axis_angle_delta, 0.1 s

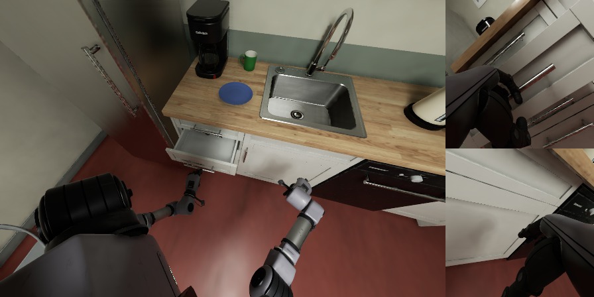R 633 5 721, 7 7 -99, 100 -2 7, 96, tips 15 -12 123, 26 105 124, 5 106 125, -16 106 122, -40 102 103. L 278 401 623, 50 47 -73, -52 -50 -69, 11, tips 15 -28 109, 22 -64 109, 5 -43 74, -11 -40 66, -27 -38 59. Base. Camera 199 53 1519, 30 40 -87, 80 -60 0

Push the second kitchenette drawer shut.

right position: 0.2 0.0 0.1
left position: 5.0 3.8 0.1; rotation: 0.02 0.88 0.48 0.2; gripper: 1.4; thumb: 0.0 0.1 0.0; index: 0.0 -0.4 0.2; middle: 0.0 0.0 -0.1; ring: 0.0 0.0 0.0; little: 0.0 0.0 0.0
base: 0.0 0.0 0.0
